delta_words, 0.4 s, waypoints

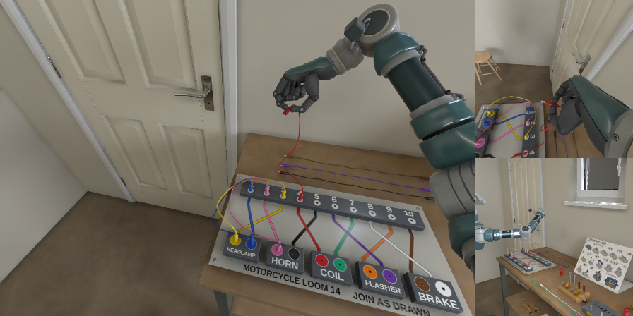R 121 266 438, -28 90 -33, -79 -2 62, 0, tips 18 35 106, 19 55 108, 7 45 63, -10 43 56, -22 42 51. Base. Camera 1391, 0 69 72, 100 0 0

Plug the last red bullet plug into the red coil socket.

R right 12 up 24 near 63 tipaway 6 ccw 17 tipright 4t501511494i502489493m500500500r500499500l501499501 B500500500
